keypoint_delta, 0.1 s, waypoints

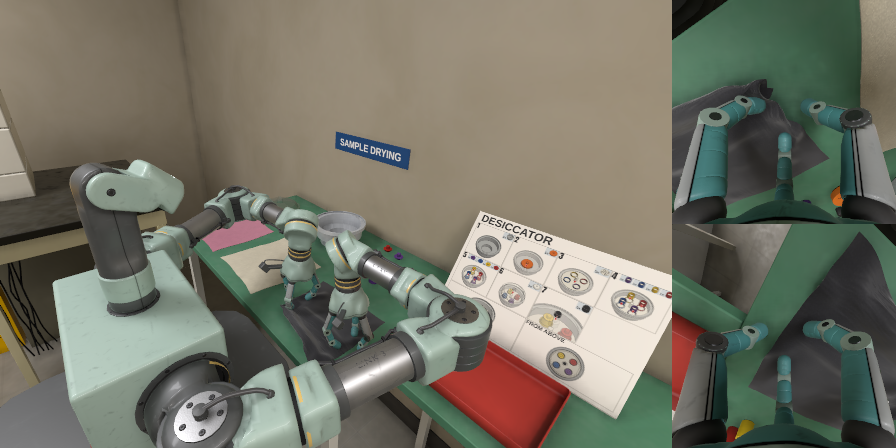R 54 598 590, 9 99 -10, -68 13 72, 47, tips 0 -29 146, 29 17 146, -27 16 147. L -96 598 748, -9 99 9, -68 -13 72, 48, tips 0 30 147, 28 -16 147, -30 -16 147. Base. Camera 616, 1 44 90, 100 -3 0

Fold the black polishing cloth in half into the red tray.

R500504502496500503505499494t500504501i496497500m502498500 L501504500502500494492499504t500496500i496502500m505501500 B500500500
